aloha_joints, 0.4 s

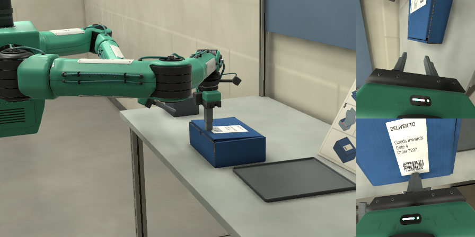R joints 88 29 -92 88 89 -87 60, 641 -122 102, 0 1 -100, -3 -100 -1, 0. L joints 89 36 -105 126 18 -74 6, 594 64 143, 84 -20 -50, -49 9 -87, 48. Torso joints 630. Base. Camera 45 -1727 602, 28 92 -27, 95 -30 -3
[1.548, 0.624, -1.828, 2.202, 0.308, -1.290, 0.106, 0.43, 1.542, 0.512, -1.600, 1.535, 1.547, -1.520, 1.051, 0.00, 0.630, 0.000, 0.000, 0.000]

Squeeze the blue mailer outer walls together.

[1.542, 0.667, -1.766, 2.036, 0.616, -0.964, 0.033, 0.07, 1.533, 0.707, -1.564, 1.685, 1.502, -1.368, 1.009, 0.00, 0.634, 0.000, 0.000, 0.000]
